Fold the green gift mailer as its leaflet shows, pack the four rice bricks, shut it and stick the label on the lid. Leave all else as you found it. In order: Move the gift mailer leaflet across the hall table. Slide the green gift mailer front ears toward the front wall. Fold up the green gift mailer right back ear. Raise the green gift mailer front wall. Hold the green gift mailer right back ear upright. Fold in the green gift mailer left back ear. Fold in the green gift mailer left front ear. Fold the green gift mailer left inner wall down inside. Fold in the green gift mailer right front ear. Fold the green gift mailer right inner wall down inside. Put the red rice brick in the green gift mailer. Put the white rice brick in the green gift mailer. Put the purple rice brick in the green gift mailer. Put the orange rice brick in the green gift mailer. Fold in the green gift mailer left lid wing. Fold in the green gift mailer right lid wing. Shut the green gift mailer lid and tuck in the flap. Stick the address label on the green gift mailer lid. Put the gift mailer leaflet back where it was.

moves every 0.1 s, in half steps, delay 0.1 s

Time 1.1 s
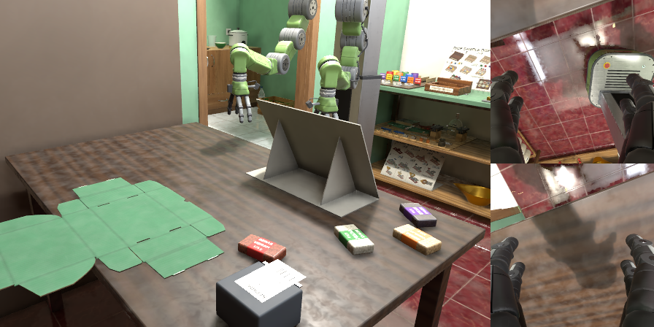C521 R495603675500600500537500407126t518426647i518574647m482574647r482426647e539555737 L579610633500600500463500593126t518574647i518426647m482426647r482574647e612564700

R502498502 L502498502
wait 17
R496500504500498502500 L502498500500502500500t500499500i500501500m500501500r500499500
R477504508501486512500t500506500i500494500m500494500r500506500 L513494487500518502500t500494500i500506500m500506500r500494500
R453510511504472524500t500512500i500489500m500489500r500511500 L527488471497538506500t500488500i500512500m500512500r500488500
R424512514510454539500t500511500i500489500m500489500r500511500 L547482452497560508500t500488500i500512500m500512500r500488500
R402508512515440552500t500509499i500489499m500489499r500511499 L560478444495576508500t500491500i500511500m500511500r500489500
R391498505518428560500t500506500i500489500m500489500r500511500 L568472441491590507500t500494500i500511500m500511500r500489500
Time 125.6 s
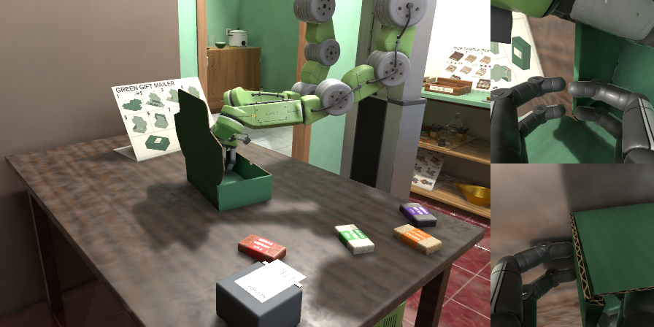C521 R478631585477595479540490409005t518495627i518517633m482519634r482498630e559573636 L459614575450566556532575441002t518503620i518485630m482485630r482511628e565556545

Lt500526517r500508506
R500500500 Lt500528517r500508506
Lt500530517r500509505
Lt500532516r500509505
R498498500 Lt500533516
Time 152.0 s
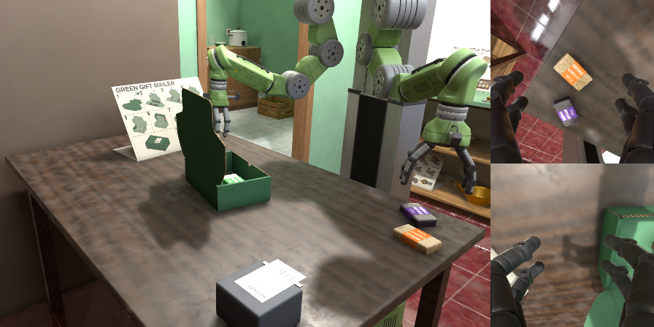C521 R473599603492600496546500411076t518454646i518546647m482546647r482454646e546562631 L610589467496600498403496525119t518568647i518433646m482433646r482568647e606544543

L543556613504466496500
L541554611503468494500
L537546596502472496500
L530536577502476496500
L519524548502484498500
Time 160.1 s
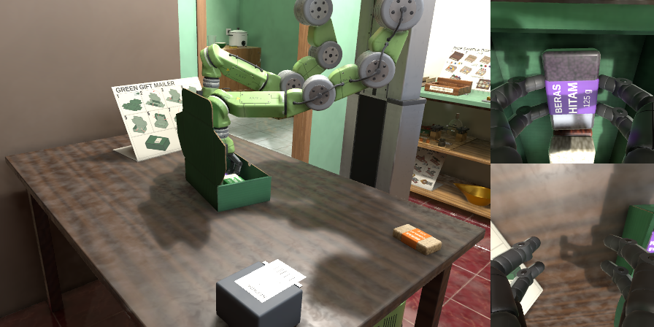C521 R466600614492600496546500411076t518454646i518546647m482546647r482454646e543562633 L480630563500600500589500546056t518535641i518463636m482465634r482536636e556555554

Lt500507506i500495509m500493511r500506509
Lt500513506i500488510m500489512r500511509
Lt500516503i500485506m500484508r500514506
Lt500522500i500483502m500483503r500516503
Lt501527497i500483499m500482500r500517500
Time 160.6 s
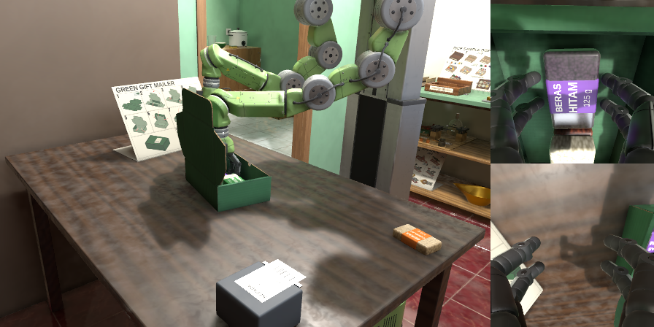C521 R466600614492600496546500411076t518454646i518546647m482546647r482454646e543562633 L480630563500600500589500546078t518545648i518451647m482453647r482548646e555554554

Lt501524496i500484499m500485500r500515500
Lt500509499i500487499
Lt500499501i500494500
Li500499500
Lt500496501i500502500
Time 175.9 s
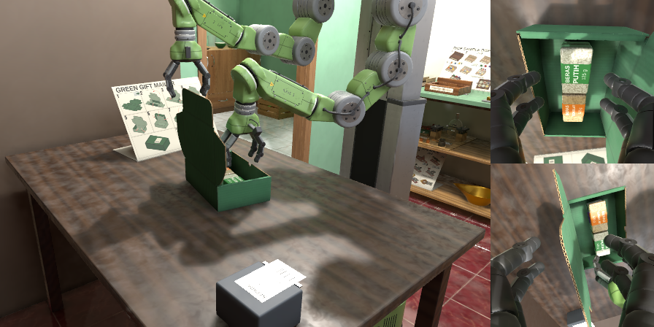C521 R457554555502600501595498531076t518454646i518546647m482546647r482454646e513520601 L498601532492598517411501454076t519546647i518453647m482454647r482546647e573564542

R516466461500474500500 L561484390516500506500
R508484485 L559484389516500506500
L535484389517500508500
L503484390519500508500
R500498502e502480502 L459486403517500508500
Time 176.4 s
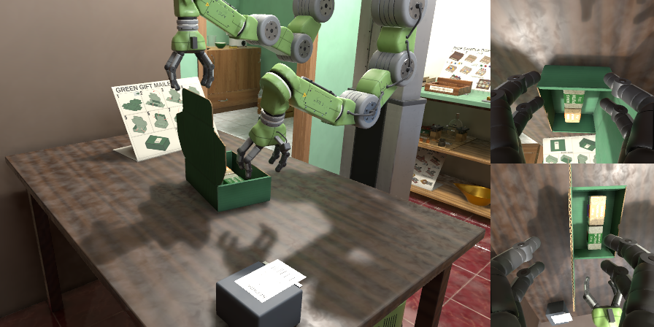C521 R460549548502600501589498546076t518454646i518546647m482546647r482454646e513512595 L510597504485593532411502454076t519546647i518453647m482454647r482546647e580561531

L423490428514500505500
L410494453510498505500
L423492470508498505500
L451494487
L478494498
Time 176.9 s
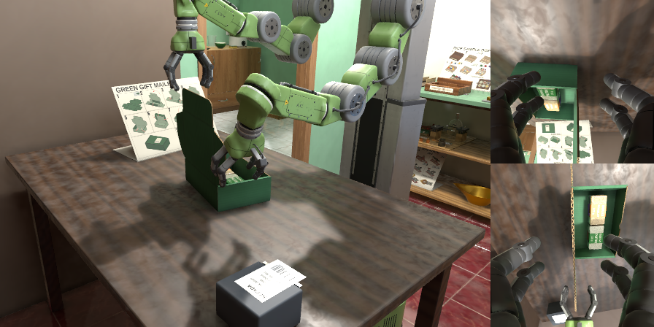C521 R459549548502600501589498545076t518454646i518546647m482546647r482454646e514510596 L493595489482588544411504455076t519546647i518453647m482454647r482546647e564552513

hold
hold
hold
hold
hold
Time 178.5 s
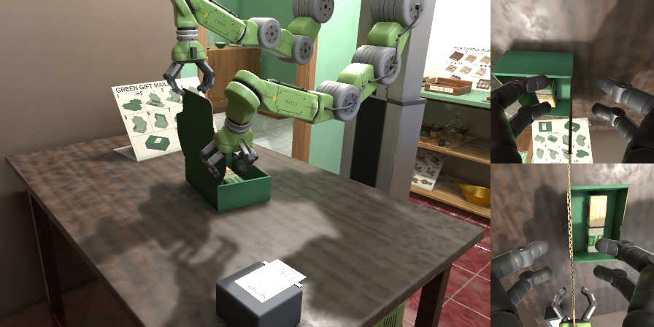C521 R460557548504600502589496545048t518468633i518532633m482533633r482468632e514515596 L487595498481588543411503454049t519533633i518468633m482468633r482532633e561553517

R504524502t500502499i500494499m500494499r500506499e498510500 L489498533i500506499m500506499r500494499
Rt500504499i500495499m500495499r500505499e498502500 Lt500497500i500505500m500505500r500495500
Rt500505500i500497500 Lt500495500m500503500
Rt500504500i500499500m500499500r500501500 Li500501500m500501500r500499500
Rt500506499i500495498m500494498r500505498 Lt500494498i500505497m500506497r500495497
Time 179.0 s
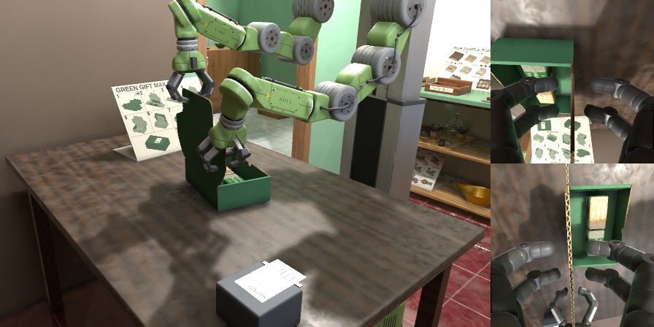C521 R460562549505600503589495545031t518475631i518522630m482523631r482478630e514518596 L484595505480588543411502454032t519526631i518478631m482477631r482522631e560554520

Rt500501500i500499500m500499500r500501500 Lt500499500i500501500m500501500r500499500
Rt500502499i500495498m500495498r500505498 Lt500498499i500505498m500505498r500495498
Rt500500501i500502501m500502501r500498501 Lt500500501i500498501m500498501r500502501
R504496502
hold
Lr500501501
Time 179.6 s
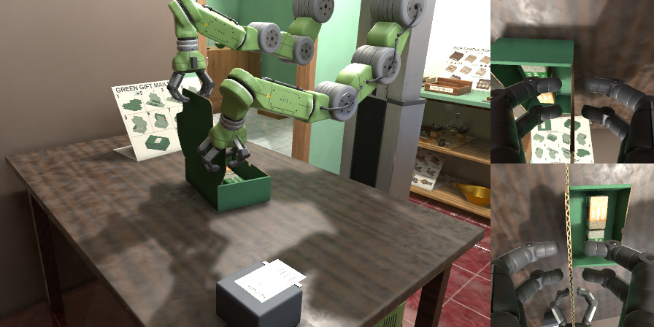C521 R460562549505600503589495545025t518479631i518520630m482520630r482480630e514518596 L484595505480588543411502454025t519521631i518480630m482480630r482520630e560554520

hold
Rt500506499i500495500m500495500r500505500 Lt500494499i500504500m500505500r500496500
Lr500495500
Rt500505500m500495500r500505500 Lt500495500i500505500r500495500
Rt500503500i500495500m500495500r500505500 Lt500497500i500505500m500505500r500495500
Ri500495500m500495500r500505500 Li500505500m500505500r500495500
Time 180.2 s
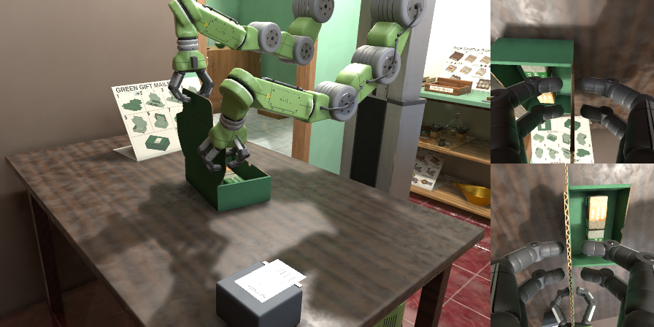C521 R460562549505600503589495545016t518484630i518517630m482517631r482483630e514518596 L484595505480588543411502454017t519516630i518482630m482483630r482517630e560554520

Rt500502500i500495500m500495500r500505500 Lt500498500i500505500m500505500r500495500
Rt500503500i500495500m500495500r500505500 Lt500497500i500505500m500505500r500495500
Rt500504500i500495500m500495500r500505500 Lt500497500i500505500m500505500r500495500
Rt500504500i500495500m500495500r500505500 Lt500496500i500505500m500505500r500495500
Rt500504500i500495500m500495500r500505500 Lt500496500i500505500m500505500r500495500
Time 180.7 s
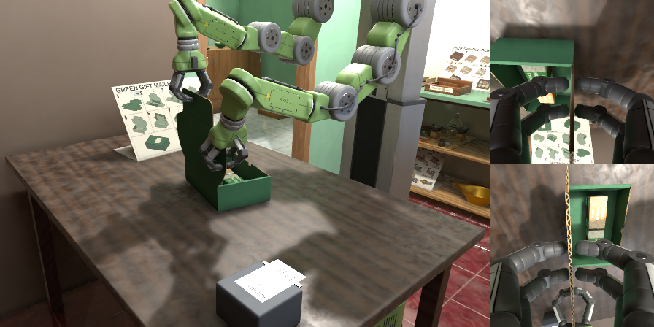C521 R460562549505600503589495545006t518488631i518510630m482510631r482490631e514518596 L484595505480588543411502454007t519512630i518489630m482490631r482510631e560554520

Rt500504500i500495500m500498500r500501500 Lt500496500i500505500m500502500r500498500
R502500502t500504500i500501500m500500499 Lt500496500i500499500m500499500r500500499
Rt500504497i500492495m500491495r500509495 L502498502t500498498i500504497m500505497r500494497
Rt500509493i500484489m500483489r500517489 Lt500493494i500513491m500514491r500486491
Rt500512489i500478483m500477483r500522483 Lt500489491i500521485m500521485r500479486
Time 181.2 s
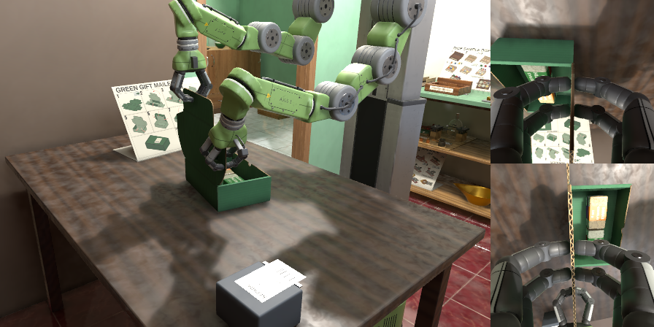C521 R460562549505600503589495545000t518492631i518508631m482508631r482492631e514518596 L484595505480588543411502454000t519508631i518492631m482492631r482508631e560554520

Ri500479484m500479484r500521484 Lt500488491i500521485m500521484r500479484
Rt500512491
Ri500480485
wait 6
R506500505495500510500
R511500507487500525500
R519504512480500538500
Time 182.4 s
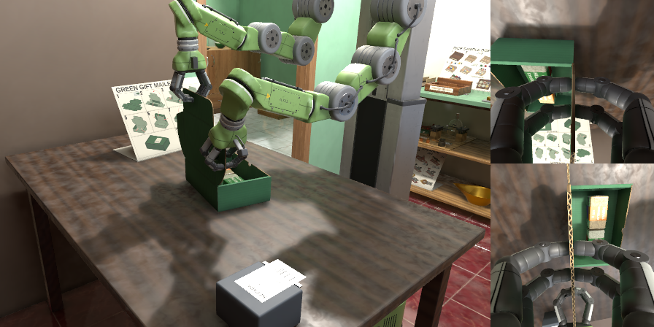C521 R460562549503600502589497546000t518493630i518507630m482507630r482493630e515519597 L484595505480588543411502454000t519507630i518493630m482493630r482508630e560554520

R523506514475500546500
R525510515475500550500
R523512514475500552500 L502496500
R521516512475500554500
R519520512475500554500
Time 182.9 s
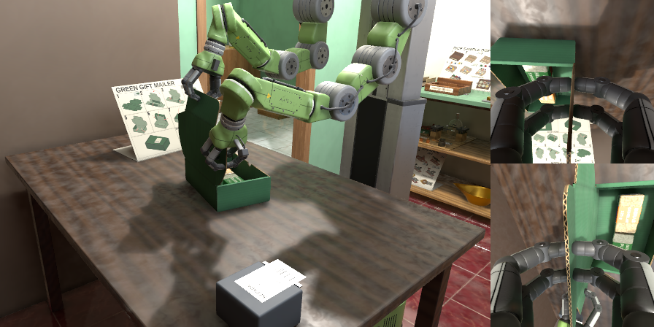C521 R464563551465592482582540542000t518492630i518507630m482507630r482492630e533544610 L484595505480588543411502454000t519507630i518493630m482493630r482507630e560554520

R519524512475500552500
R517526512475500550500
R515526512477498544500
R511524509484498535500
R507526507487500529500
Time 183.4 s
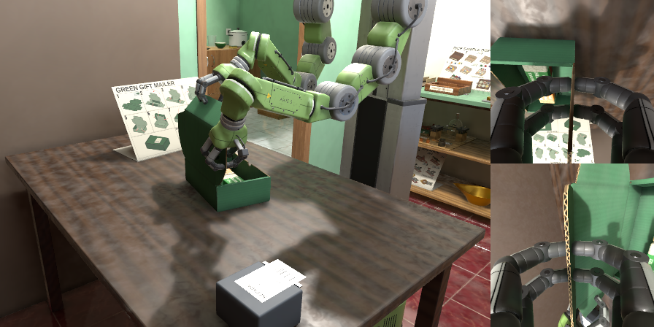C521 R468566553430561463554580527000t518492630i518506629m482506630r482492630e556564630 L484595505480588543411502454000t519507630i518493630m482493630r482508630e560554520

R507530507487500531500
R507534507485500531500
R505534507487500529500
R501538506487500529500
R500544504485500533500
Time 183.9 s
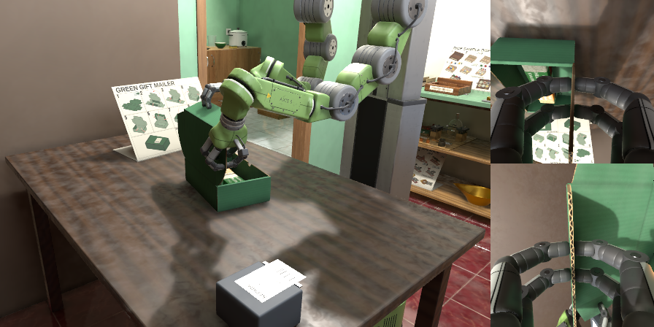C521 R469569553418539458535592517000t518492630i518506630m482507630r482492630e563569640 L484595505480588543411502454000t519507630i518493630m482494630r482508630e560554520

R500536504m500480486r500522485
R500514504504500496500
R500494504512500477500m500479485
R500488502515500469500
R498488502515500471500
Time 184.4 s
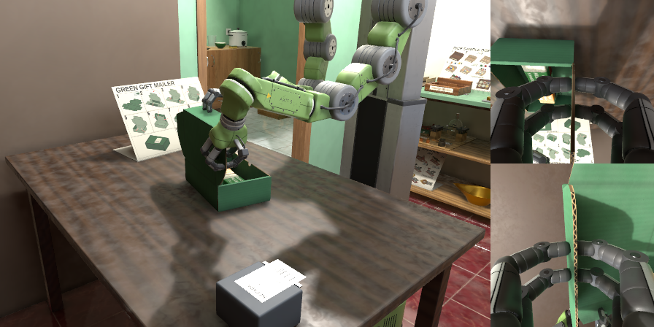C521 R469571553415529456526596513000t518492630i518506630m482506630r482492630e565570643 L484595505480588543411502454000t519507630i518494630m482494630r482508630e560554520

R496486502515500473500
R494484499517500472500
R490480497517500468500
R490482497515500471500
R496488500
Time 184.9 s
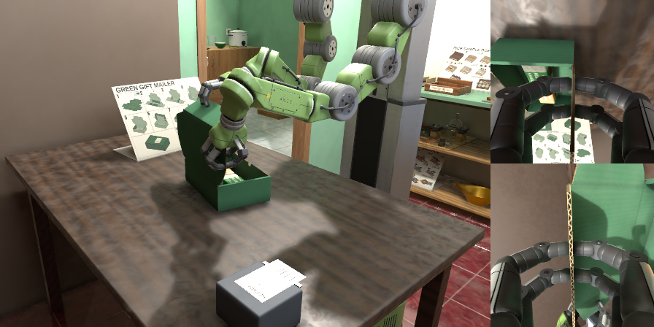C521 R468567553425554461548584525000t518492630i518506630m482506630r482492630e558566633 L484595505480588543411502454000t519507630i518494630m482494630r482508630e560554520

hold
hold
hold
hold
Rt500507495i500489493m500489493r500512493
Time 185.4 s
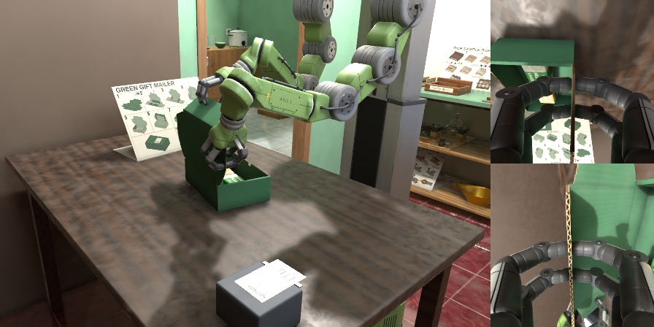C521 R468566553429561463554580528000t518492630i518506630m482506630r482492630e555564629 L484595505480588543411502454000t519507630i518494630m482494630r482508630e560554520

Rt500500499i500499500m500499500r500501500
Rt500499500i500501500m500501500r500499500
Rt500498500i500502500m500502500r500498500
Rt500498500i500502500m500502500r500498500
Rt500497500i500503500m500503500r500498500
Rt500491500i500509500m500510500r500492500
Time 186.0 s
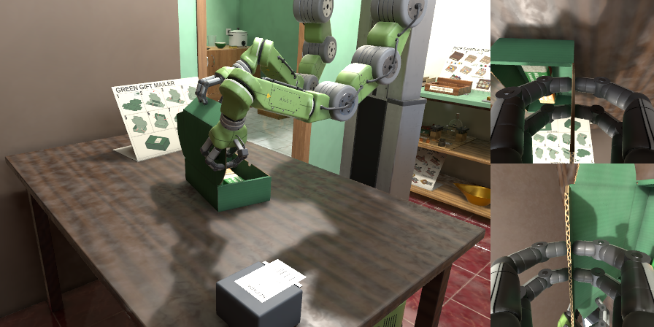C521 R468566553429560464554580528002t518489630i518508630m482508630r482490631e555564629 L484595505480588543411502454000t519507630i518494630m482493630r482508630e560554520

Rt500489501i500513500m500513500r500487499
Rt500492500r500486499
Rm500506500r500493499
Rr500499500
Rr500503500
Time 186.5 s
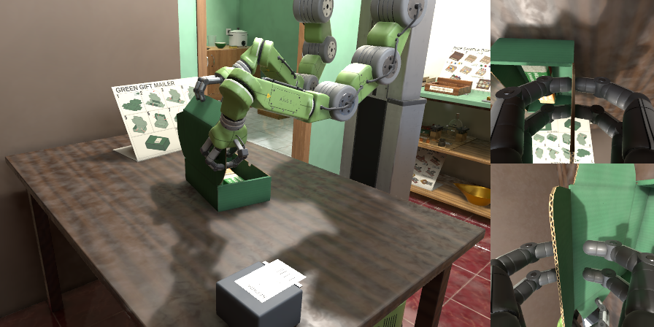C521 R468566553429560464554580528026t518479631i518520630m482520631r482476630e555564629 L484595505480588543411502454000t519507630i518494630m482494630r482508630e560554520

hold
hold
R507490511
R515472528500502498500
R511462551499512492500
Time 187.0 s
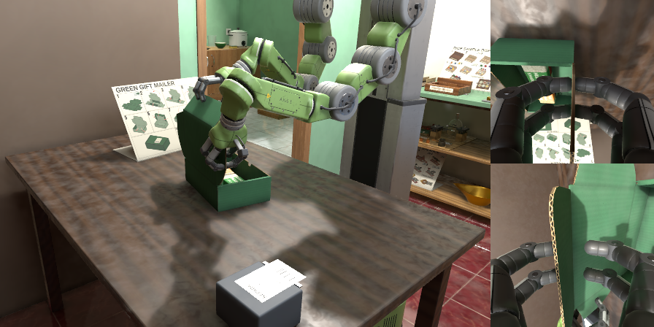C521 R468565554429561464554580528027t518478631i518521630m482521631r482479630e555563630 L484595505480588543411502454000t519507630i518493630m482494630r482508630e560554520

R495466572496532483500
R471478588493552473500
R452490596491568467500
R440498600490574461500
R433506604490572457500
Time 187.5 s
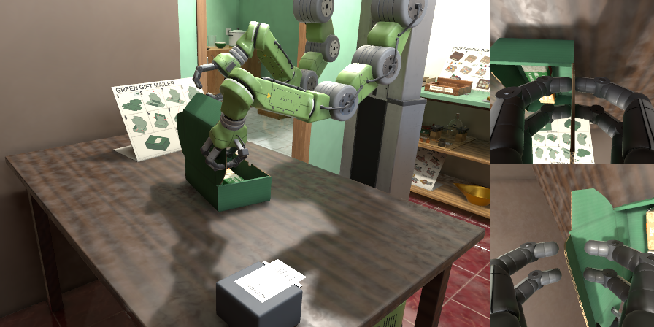C521 R464560571432571483572570504027t518478631i518521630m482521631r482479630e552559628 L484595505480588543411502454000t519507630i518493630m482494630r482508630e560554520

R432528594489546449500
R436558572484504442500
R445578547478468443500
R453584523473444449500
R461586506472434457500
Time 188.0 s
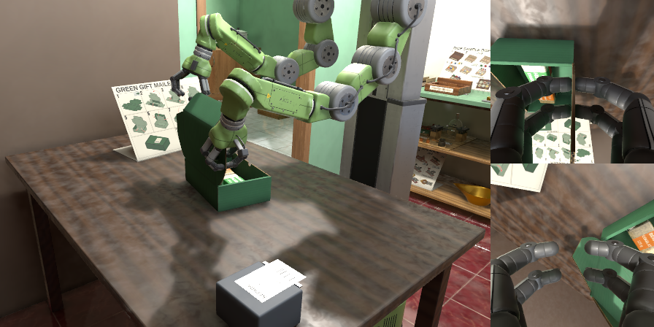C521 R448571591468594487594529481027t518478631i518521630m482521631r482479630e532547625 L484595505480588543411502454000t519507630i518494630m482494630r482508630e560554520

R466588497470430459500
R473580489471434465500
R482566480477444472500
R500546464484462482500
R517522449491482491500
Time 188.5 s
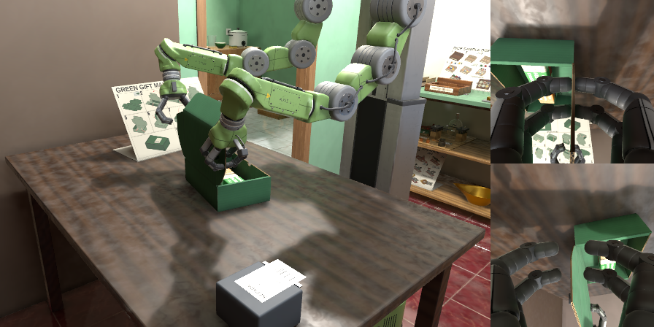C521 R441592589518591461594495533027t518478631i518521630m482521631r482479630e507540627 L484595505480588542411502454000t519507630i518494630m482494630r482508630e560554520

R528506441
R530498441
R525498454 Lt499489492i501521484m501521484r501478485
R512498477
hold
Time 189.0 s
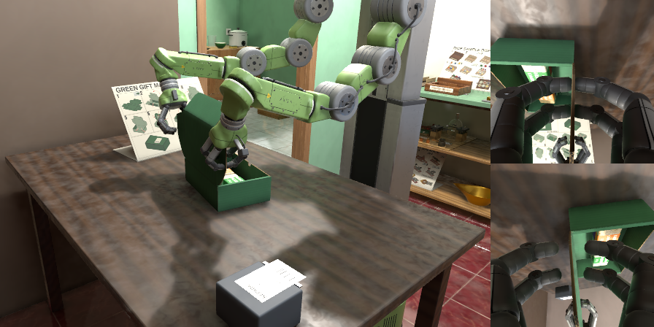C521 R447595576525588460591493540027t518478631i518521630m482521631r482479630e506540622 L484595505480588543411502454000t519507630i518494630m482494630r482508630e560554520

hold
R502498502500498500500
R504498500
R504498500
hold
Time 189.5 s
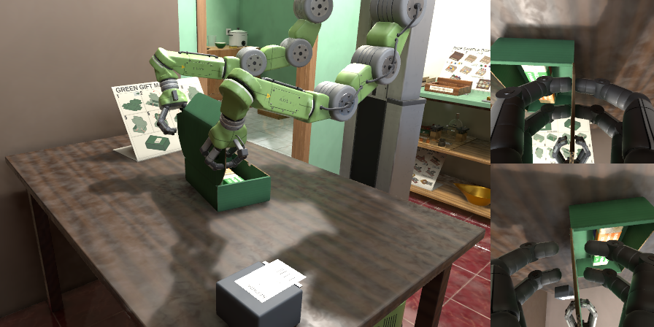C521 R446595576525588460591493541027t518478631i518521630m482521631r482479630e506540622 L484595505480588543411502454000t518508630i518494630m482493630r482508631e560554520

Rt500503500i500497500m500497500r500502500
Rt500505500i500495500m500495500r500504500
hold
Rt500504500i500495500m500495500r500504500
Ri500495500m500495500r500504500
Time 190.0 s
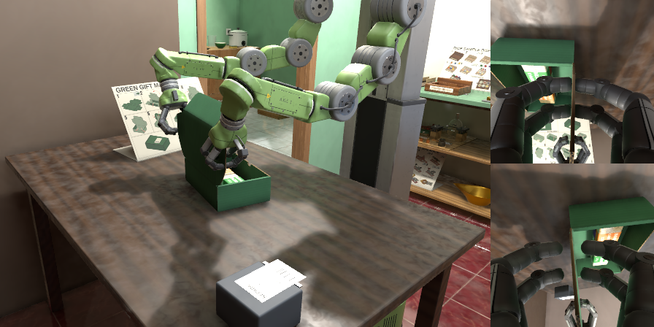C521 R447595575525588460591493541017t518483631i518516630m482516631r482483630e506540622 L484595505480588543411502454000t518508630i518494630m482493630r482508631e560554520

Rt500503500i500495500m500495500r500504500
Rt500503500i500495500m500495500r500504500
Rt500503500i500495500m500495500r500504500
Rt500504500i500495500m500495500r500504501
Rt500504500i500495500m500501500r500504501
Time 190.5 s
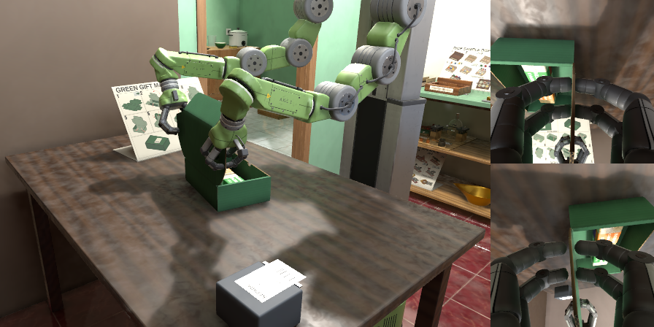C521 R447595576525588460591493541005t518488631i518509630m482510631r482488630e506540622 L484595505480588543411502454000t518508630i518494630m482494630r482508631e560554520

Rt500504500i500495500r500505500
Rt500499500r500505500
Ri500500499r500505500
Rt500505496i500492495m500491495r500507495
Rt500512493i500485489m500483490r500514490
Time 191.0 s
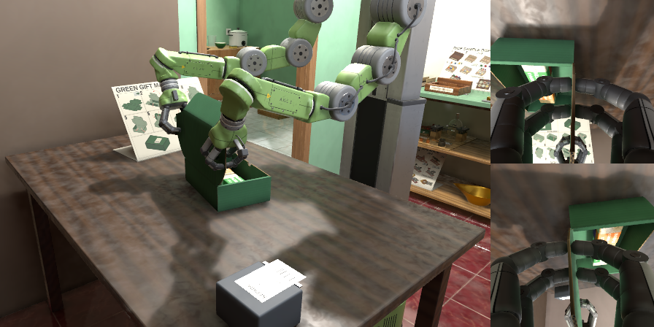C521 R447595575525588460591493541002t518489631i518506631m482512631r482494631e506540622 L484595505480588543411502454000t518508630i518494630m482493630r482508631e560554520

Rt500515490i500479484m500478485r500518484
Ri500480485m500480486
Rt501512491r500519485
Rm500481487
hold
hold
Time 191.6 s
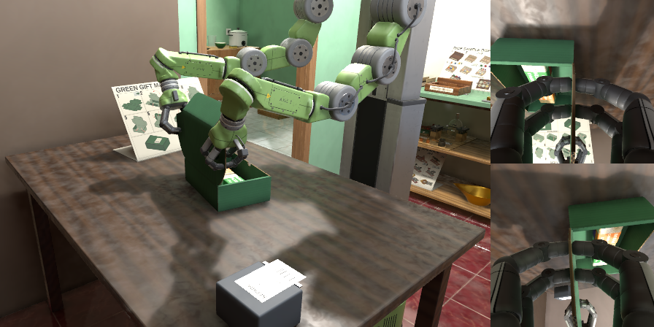C521 R447595575525588460591493541000t519492630i518506630m482508630r482494630e506540622 L484595505480588543411502454000t518508630i518494630m482494630r482508631e560554520

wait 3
R504498502500504500500 L504496502500498500500
R510498503500522504500 L508496505500482500500
R518498504499540506500 L513496507498462500500
R527496507499552506500 L517496512498450500500
R530496505499558506500 L517494514498444500500
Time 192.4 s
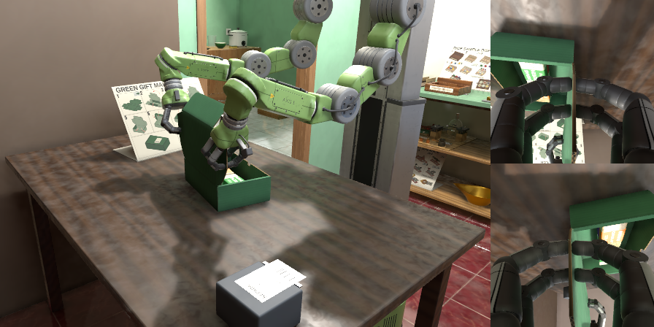C521 R448595576515589456597496524000t519492630i518506630m482508630r482493630e516546625 L485595506474589538420503439000t518508630i518494630m482493630r482508631e566558524

R528498501500562504500e575540514 L515494514498442500500
R524500496500562500500e569534509 L515498516500442500500
R523502494500560500500e566526507 L510498517500442500500
R521500494502560500500e562520506 L508498519498442500500
R523498492502562500500e558516504 L508496521498442500500
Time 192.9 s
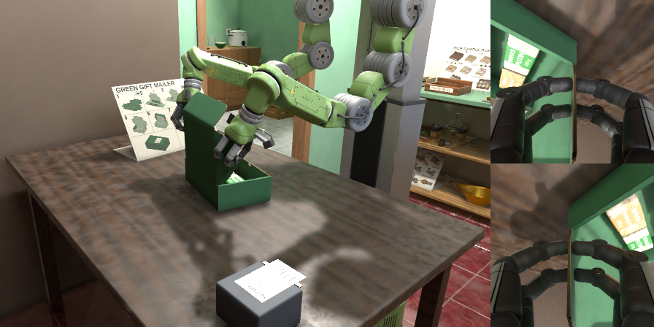C521 R453595576489589456596498472000t519492630i518506630m482508630r482493630e534554628 L488594509459589520460502408000t518508630i518494630m482493631r482508631e577565533

R523498490500562500500e552514503 L508498523500442500500
R519498488500560502500t499512491i501479484 L506496523500442500500
R518500486500560502500 L504498522498442500500
R516498485502560502500 L500498522498442500500
R514498483500560502500 L498498522498442500500
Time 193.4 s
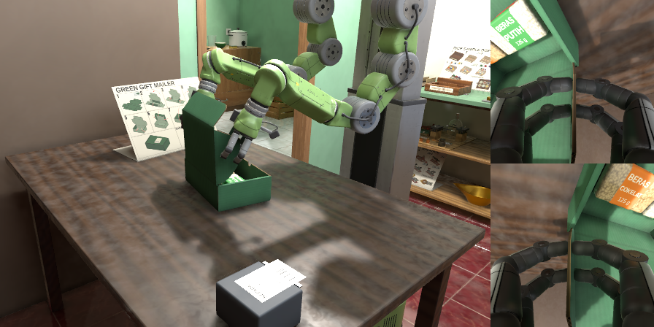C521 R458595573468589469568499426000t518492630i518506630m482508630r482493630e545556628 L489594513455589496510501401000t518508630i518494630m482493631r482508631e584568541

R512500483498558504500 L496498522500442500500
R512502485497554506500 L494498520500444500500
R509504491493534513500 L494500518497452506500
R504508498488514521500 L497502514493462511500
R504514504485500527500 L501506510492478519500
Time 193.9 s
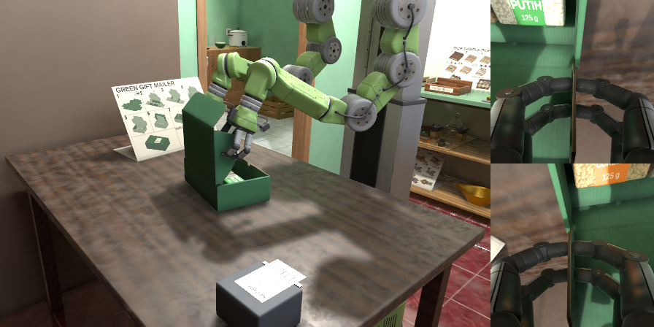C521 R459595570454587484534500406000t518492629i518506630m482508630r482493630e548556627 L487595517460589477551500414000t518508630i518494630m482493631r482507631e582567545

R501516506485496531500 L504506504490494523500
R502520504487494531500 L506510501488504523500
R500522504487494531500t500512493i501480486m501482486r501520484 L504512498485506525500
R498522502487494531500 L502514496485506527500
R498524502487496529500 L500516496485506529500
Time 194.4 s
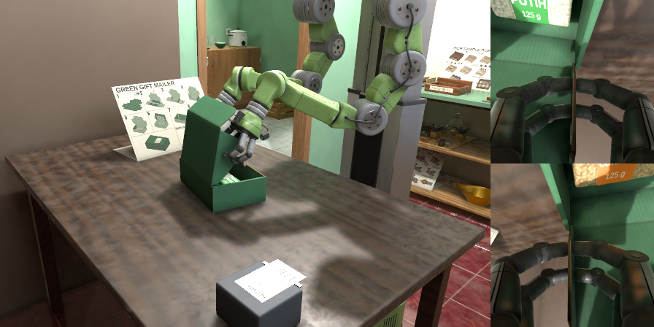C521 R459598570436572472537497407000t518492629i518506629m482507630r482493630e559562635 L487597518447577465557502418000t518508630i518494630m482493631r482507631e593572547

R496526502485498531500 L500514498485504527500
R496528502485500533500 L502514498485502525500
R496530502485500533500 L500516498485502525500
R494532499485500533500 L498520496485502527500
R490536499482500534500 L496522496485500529500
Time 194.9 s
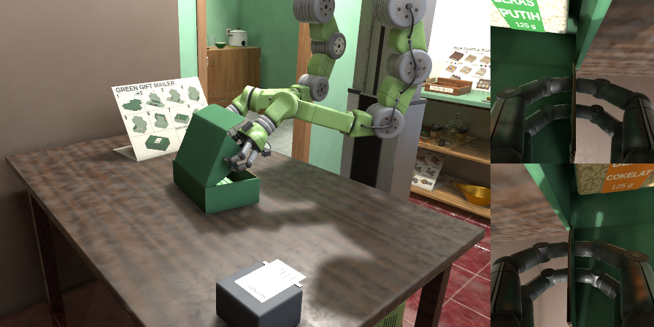C521 R458602570421550464539495408000t518492629i518506629m482507630r482493630e566567641 L486601517430558458553504416000t518508630i518494630m482493631r482507631e606575549

R490538499482500534500 L494522495485500531500
R494528499488500523500 L493524493485498531500
R498518500 L492526495485500531500
L494518499492502521500
L498508502497502508500t501488492i499520484m499521483r499479483
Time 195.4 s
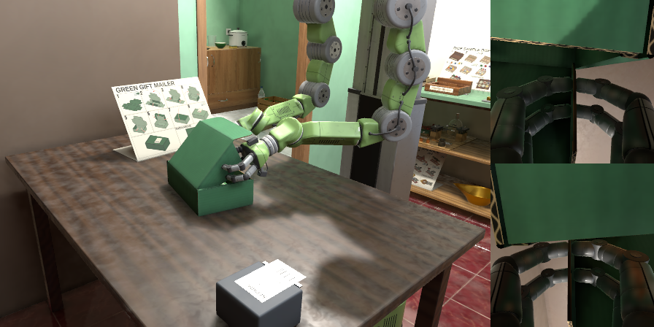C521 R456607568413528459541494409000t518492629i518506629m482508630r482493630e568573643 L484606515418531452552506415000t518508630i518494630m482494631r482507631e611577549

hold
Rt500511493i501479484m501482486r501521483
Rt500508495i501483489m501486490r501516488
Rt500503499i500494497m500495497r500506497
Rt500499500i500501500m500500501r500500501
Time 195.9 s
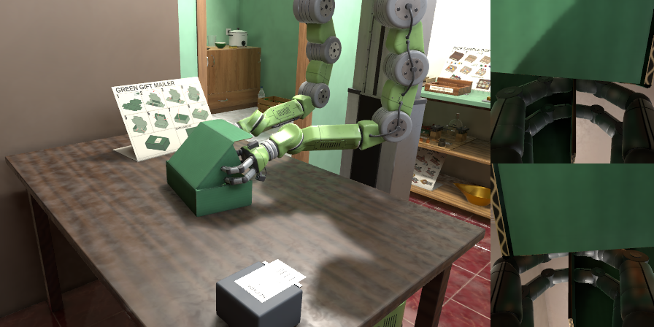C521 R456607568413527459541494409000t518492629i518506630m482508630r482493630e568573643 L483607516417528452551507414000t519508630i518494630m482494631r482508631e611577549

Rt500499500m500501500r500499500
Rt500498500i500502500m500502500r500498500
Rt500498499i500503500m500502499r500497499
Rt500494500i500507500m500506500r500493500
Rt501488500i500513500m500511500r500487500 L502500500i499519485m499520483r499478483
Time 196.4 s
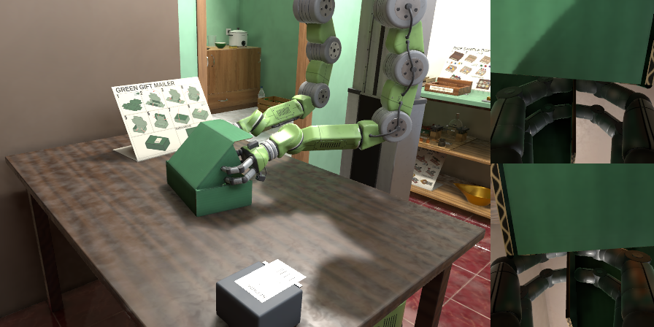C521 R456607569413528459541494409003t518489630i518508630m482510630r482491630e568573643 L483607516417528452551506414000t519508630i518494630m482494631r482508631e611577549

Rt501481501i500517500m500515500r500484500
Rt500482501i500519501m500518501r500482500
Rt500486507i500519508m500519509r500481508
Rt500487513i500519515m500519516r500481515
Rt500489514i500511513m500511513r500489513
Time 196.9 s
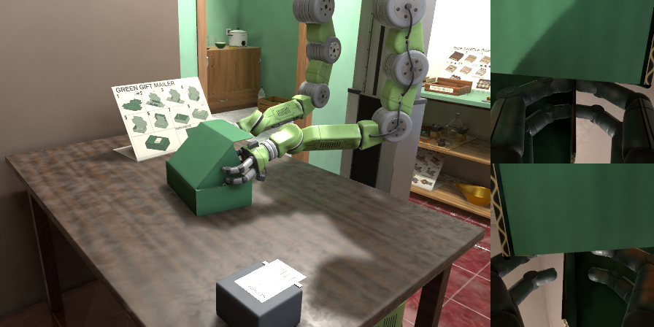C521 R456607569413528459541494409052t518465635i518533635m482533635r482467635e568573643 L483607516417528452551506414000t519508630i518494630m482494631r482508631e611577549

Rt500493509i500508508m500508508r500492508
hold
Ri500502502r500498502
hold
hold
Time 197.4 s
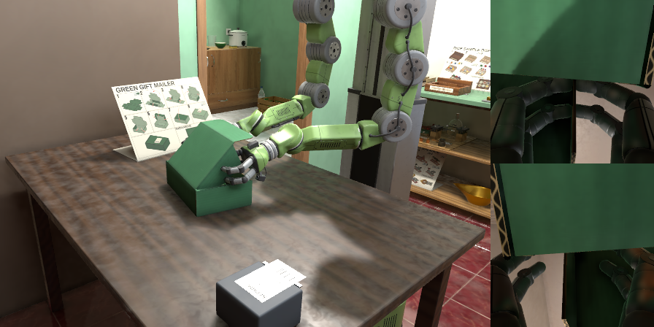C521 R456607569413528459541494409072t518456647i518545646m482545646r482455646e568573643 L483607516417528452551506414000t519508630i518494630m482494631r482508631e611577549

hold
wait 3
R504496504
R522488516
R543478530
R558470542502500500500
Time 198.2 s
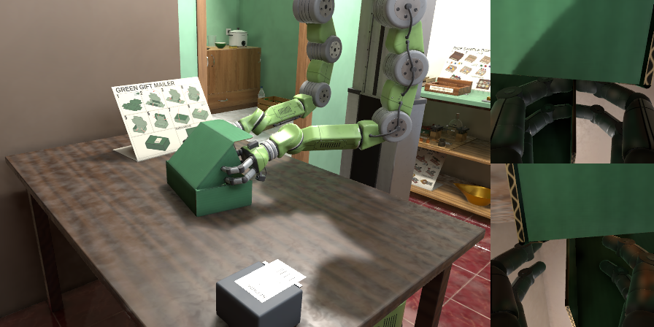C521 R458606571413528459541494409072t518456646i518545647m482545646r482455647e569573644 L483607516417528452551506414000t519508630i518494630m482494631r482508631e612577549

R564466547506498501500
R573466556520492500500
R580464566538486502500e574448560
R585458571554480501500e578446560 Li499519485m499521483r499478482
R584452567564476500500e571452555
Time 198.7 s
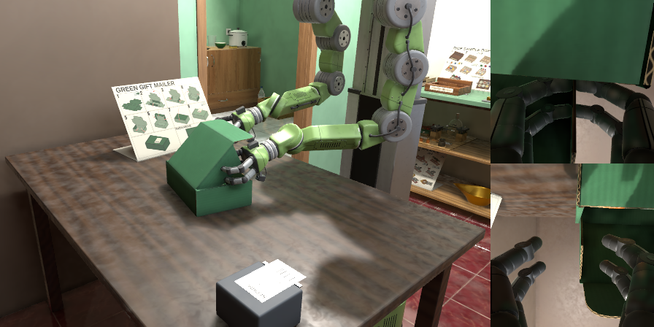C521 R476598585416536460547511412072t518456646i518545647m482545646r482455647e585564658 L483607516417528452551506414000t519508630i518494630m482494631r482508631e611577549

R567438535573468493500e528472537
R543426496580462486500e471498505
R515420455578458482500
R495424429573460477500
R481426410569458475500
